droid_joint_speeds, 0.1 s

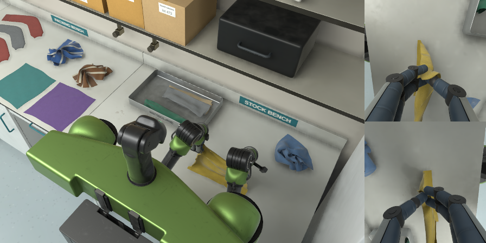R joints -20 7 133 -17 -94 -165, 492 -112 191, 12 0 -99, -99 5 -12, 0, tips 0 -4 146, 12 6 147, -12 6 146. L joints -21 7 132 -17 -94 -165, 496 106 188, 12 1 -99, 99 5 12, 0, tips 0 2 145, 12 -4 147, -12 -1 146. Torso joints 696. Base. Camera -278 -325 1437, 53 36 -77, 55 -84 -1

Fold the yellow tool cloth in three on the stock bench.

[0.08, 0.11, -0.38, 0.08, 0.21, 0.00, 1.00, 0.000, 0.000, 0.000, 0.000, 0.000, 0.000, 0.000, 0.000, 0.000, 0.10, 0.14, -0.39, 0.08, 0.13, 0.02, 1.00, 0.000, 0.000, 0.000, 0.000, 0.000, 0.000, 0.000, 0.000, 0.000, 0.000, 0.000, 0.000, 0.00]
